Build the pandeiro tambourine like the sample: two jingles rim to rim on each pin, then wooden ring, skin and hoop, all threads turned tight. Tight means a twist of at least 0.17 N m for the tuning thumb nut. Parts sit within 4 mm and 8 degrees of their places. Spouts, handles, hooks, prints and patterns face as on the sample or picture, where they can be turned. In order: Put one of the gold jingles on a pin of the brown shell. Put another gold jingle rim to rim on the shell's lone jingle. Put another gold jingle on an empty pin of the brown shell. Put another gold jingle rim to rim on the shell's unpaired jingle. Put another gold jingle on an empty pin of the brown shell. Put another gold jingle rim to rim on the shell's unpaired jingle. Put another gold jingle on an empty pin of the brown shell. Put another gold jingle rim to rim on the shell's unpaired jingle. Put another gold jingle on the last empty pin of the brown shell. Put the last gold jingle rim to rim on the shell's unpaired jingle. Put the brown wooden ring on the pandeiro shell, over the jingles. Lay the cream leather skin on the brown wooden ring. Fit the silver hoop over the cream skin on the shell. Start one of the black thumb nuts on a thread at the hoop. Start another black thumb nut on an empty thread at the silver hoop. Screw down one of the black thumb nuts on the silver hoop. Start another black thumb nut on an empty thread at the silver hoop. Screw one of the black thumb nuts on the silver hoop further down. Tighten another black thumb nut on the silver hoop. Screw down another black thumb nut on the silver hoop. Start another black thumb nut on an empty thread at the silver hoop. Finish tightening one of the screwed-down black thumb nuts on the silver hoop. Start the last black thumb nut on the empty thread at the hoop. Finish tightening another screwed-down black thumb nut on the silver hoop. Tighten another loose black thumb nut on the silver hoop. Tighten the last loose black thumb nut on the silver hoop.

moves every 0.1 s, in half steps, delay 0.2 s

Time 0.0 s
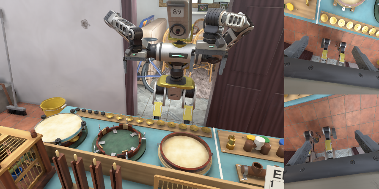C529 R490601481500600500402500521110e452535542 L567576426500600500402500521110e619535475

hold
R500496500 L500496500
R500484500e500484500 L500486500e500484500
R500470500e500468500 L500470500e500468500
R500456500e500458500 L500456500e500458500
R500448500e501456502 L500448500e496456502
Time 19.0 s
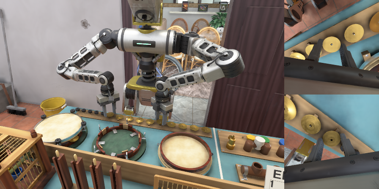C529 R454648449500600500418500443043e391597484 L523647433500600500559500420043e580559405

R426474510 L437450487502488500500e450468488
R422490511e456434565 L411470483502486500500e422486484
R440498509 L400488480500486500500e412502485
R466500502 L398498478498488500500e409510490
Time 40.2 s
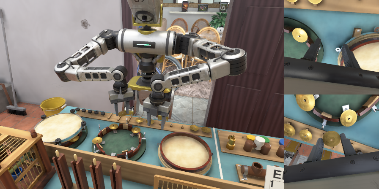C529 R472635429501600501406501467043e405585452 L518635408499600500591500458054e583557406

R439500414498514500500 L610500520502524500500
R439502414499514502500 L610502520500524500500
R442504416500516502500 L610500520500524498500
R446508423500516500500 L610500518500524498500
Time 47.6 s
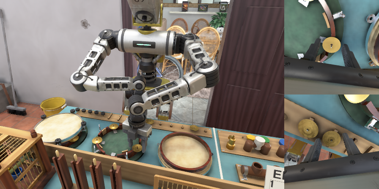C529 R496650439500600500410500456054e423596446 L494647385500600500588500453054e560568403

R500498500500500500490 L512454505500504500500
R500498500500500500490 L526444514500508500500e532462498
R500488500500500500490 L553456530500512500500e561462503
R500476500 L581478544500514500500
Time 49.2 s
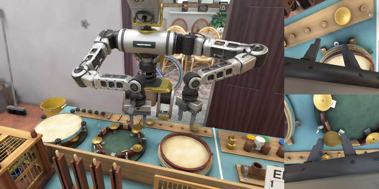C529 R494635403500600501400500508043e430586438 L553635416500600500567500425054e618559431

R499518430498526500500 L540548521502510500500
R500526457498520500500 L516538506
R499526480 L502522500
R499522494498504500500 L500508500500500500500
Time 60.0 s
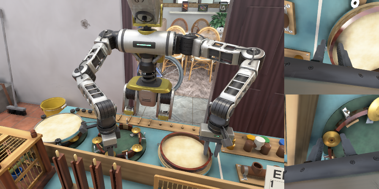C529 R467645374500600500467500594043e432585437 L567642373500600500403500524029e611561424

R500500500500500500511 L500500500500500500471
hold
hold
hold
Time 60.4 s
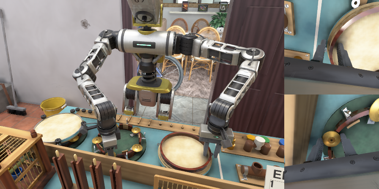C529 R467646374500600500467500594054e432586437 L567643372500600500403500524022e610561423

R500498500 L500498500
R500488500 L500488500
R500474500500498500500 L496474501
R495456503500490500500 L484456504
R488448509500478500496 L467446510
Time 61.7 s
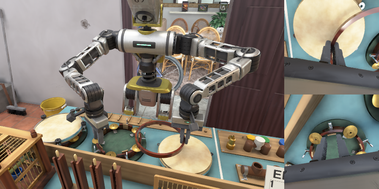C529 R454633383500600500431500573025e414582444 L538632380500600500403500523008e599558414

R448500538500464500500 L400500529
R448500538502464500500 L400500527
R448500538502462500500 L402502527
R447500536500464500500 L409508525
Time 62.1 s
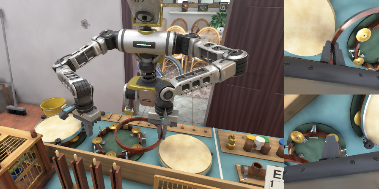C529 R442633391500600499414501551000e402582452 L517632386500600500403500523008e583559406

R456500532500472500500 L436514518
R467500525500482502500 L467518508
R483500513500490502500 L488514503
hold
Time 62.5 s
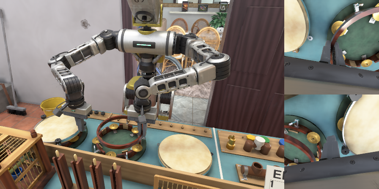C529 R432633399501600500404501528000e394580461 L498634391500600500403500524008e567561403

hold
hold
L500510500
L500522500
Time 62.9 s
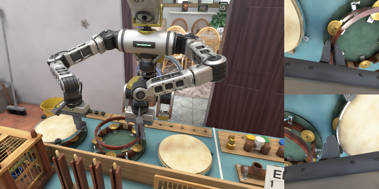C529 R429633401500600500403500523000e392580463 L497636392500600500403500524008e566562403

L500528500
L500524500
L500520500e494502500
L500516500e494502500
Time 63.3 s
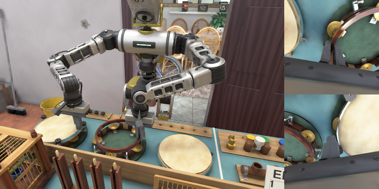C529 R429633401500600500403500524000e392580463 L497640392500600500403500524008e565564403

L500508500
L500504502500500500516
L500500500
hold
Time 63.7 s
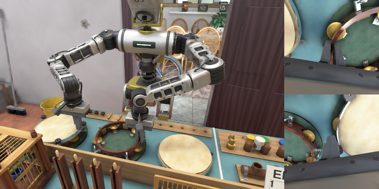C529 R429633401500600500403500524000e392580462 L497643392500600500403500524012e564565403

hold
R502500500
R516500498
R533500494 L502498500
R563500488 L502488500
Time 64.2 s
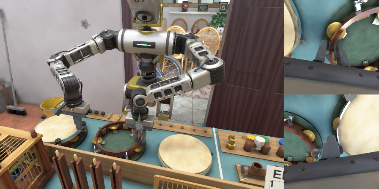C529 R430633401500600500403500524000e392580462 L497643392500600500403500524024e564565403

R588500482 L506474499
R604500480 L525462494
R607502482 L548458486500500500495
R609502481 L577472479
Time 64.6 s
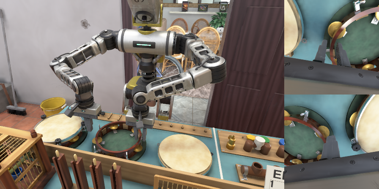C529 R445633398500600500403500523000e398581456 L498639392500600500403500524024e565564403

R608500479 L597488474500500500495
R608500479 L606498471
R609500481 L606500469502500500496
R607500482e590506463 L606500469
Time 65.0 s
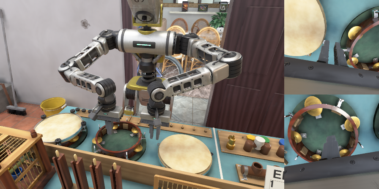C529 R468634394500600500403500524000e413583444 L515634387500600500403500523014e580560405

R606500480 L606500471
R608500479 L606500471e568492541
R608500479 L606502471500500500491e560492541
R604504480 L606502469
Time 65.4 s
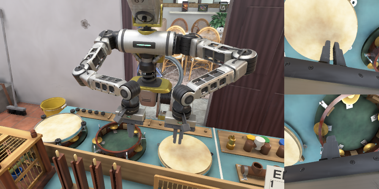C529 R491634389500600500403500524000e432583436 L538634381500600501403500524009e597559413

R595508483 L606500469
R565516488 L604502472
R532524494 L595506474
R508518498 L564516482
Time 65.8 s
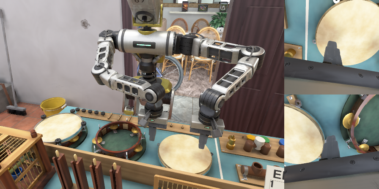C529 R512635386500600500403500524000e455580432 L560634374499600501403499524000e609559422

L531524490
L510518498
hold
hold
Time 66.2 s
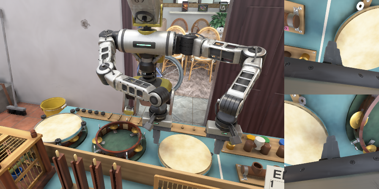C529 R514638385500600500403500524000e460580433 L572638371500600501403499524000e613560426

hold
hold
R500510500 L500510500
R500520500 L500520500
R502528500 L500528500
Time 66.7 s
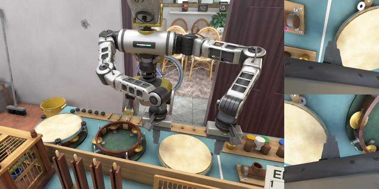C529 R514638385500600500403500524000e460580433 L572638371500600500403500524000e613560426

R502530500 L500528500
R500524500 L500524502
R500516500 L499516502
R504508499 L496508501
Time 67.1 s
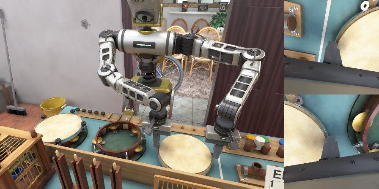C529 R514644385500600500403500523000e461582434 L572644371500600501403500524000e612562425

R508502498 L494502501
R508500498 L492500502
R508498498 L492500502
hold
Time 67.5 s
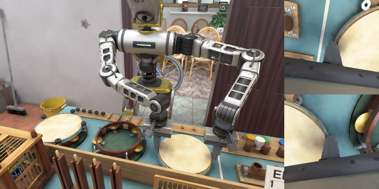C529 R515645385500600500403500523000e463583434 L571645372500600501403500524000e611563424

L496498501
R502490501 L496492501
R502480501 L496480501
R500464502 L494464501e505478503
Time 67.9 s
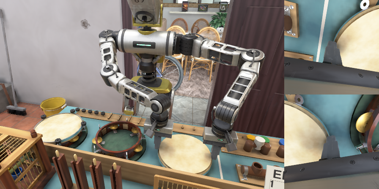C529 R515645385499600500403499524000e464583434 L571645372500600500403500524000e611563424

R490450502 L484450504e505478505
R459446510 L453446512e497482495
R429454520 L423454521500500500500e483486480
R404472528e386516506 L398472528e467490467
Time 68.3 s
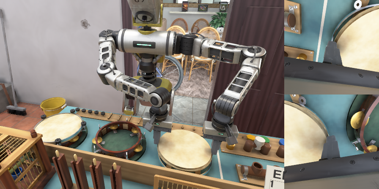C529 R514637385499600500403499523000e461580433 L569637372500600500403500523000e612560425

R394488531e385522518 L388488530e455496460
R392498531 L386498533e446500456
R392500531 L386498533e439502455
R391500533 L384498531e431502455
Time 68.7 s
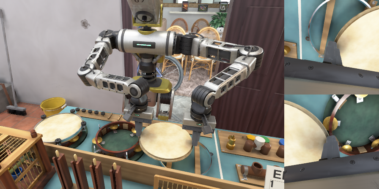C529 R493632391499600500403500524000e439582434 L548632378501600500403501523000e606558419

R391500533 L384498531e423502457
R390500532 L384500531e418502461
R394500531501500498500 L388500530
R401500531 L394500529
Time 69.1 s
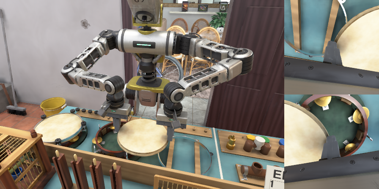C529 R470632397499600500403500524000e417584442 L525632384501600500403501523000e591558410

R410500527 L403498526
R437502520 L431502519
R464504511 L458506513
R487504505 L479504505
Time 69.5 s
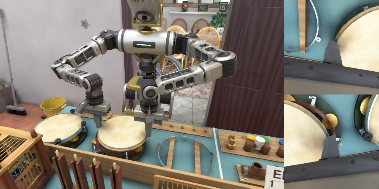C529 R449633403500600500403500524000e401583454 L504633390501600500403501523000e574559404

hold
R502500500
hold
R504500499 L498500499
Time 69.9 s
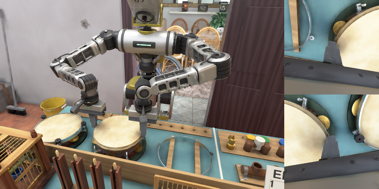C529 R445633404500600500403500524000e397583458 L501633391501600500403501523000e569560403

R504506499 L498508499
R504514499 L498516499
R504520499 L498520500
R504522501 L498520500
R504520501 L498518499
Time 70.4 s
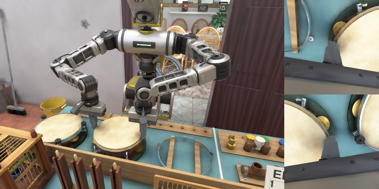C529 R445635404500600500403500524000e397583458 L501636391501600500403501523000e569561403

R504518499 L498516499
R504514499 L498516499
R504512501 L498514500
R504508501
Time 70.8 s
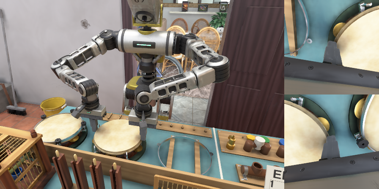C529 R445640404500600500403500524000e398585458 L501640391501600500403501523000e568563403

hold
R502500500 L501500498
R498500500 L505500497
R494500501 L507500496
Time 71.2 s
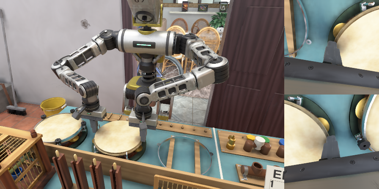C529 R445641404500600500403500524000e398585458 L501641391501600500403501523000e568564403

R492500502 L508500498
R494500501 L506500499
hold
hold
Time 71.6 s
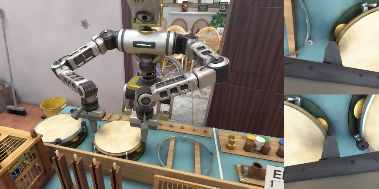C529 R444641405500600500403500524000e397585459 L502641391500600500403500523000e569564403

hold
R502488500 L502486500
R506476499 L508474498
R529468491 L532468490
R554468484500500500510 L564472482500500500510
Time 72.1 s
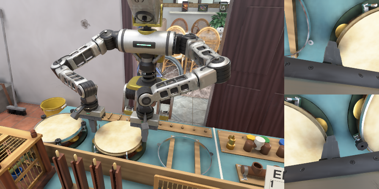C529 R444640405501600500403500524000e397585459 L502640391500600500403500523000e570564403

R581478478500500500508 L591482475500500500509
R597492474500500502506 L604494472500500500503e583486527
R602500470 L610500468e582488533
R602500470500500500504 L610500468500500500508
